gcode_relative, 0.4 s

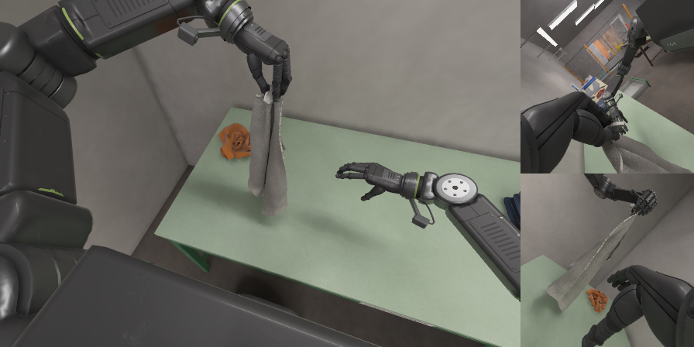R 485 -131 1103, 13 48 -87, 22 84 50, 81, tips 13 -11 103, 18 89 104, 3 90 105, -10 90 102, -23 85 87. L 469 100 1352, -5 -25 -97, 16 95 -26, 2, tips 15 -29 106, 18 -44 106, 4 -43 106, -11 -39 103, -23 -40 92. Base. Head 17 54. Camera 124 21 1585, 55 17 -81, 29 -96 0

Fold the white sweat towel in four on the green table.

T2 G91 G1 X0.0 Y0.0 Z0.0 A0.0 B0.0 C0.0 S0.0
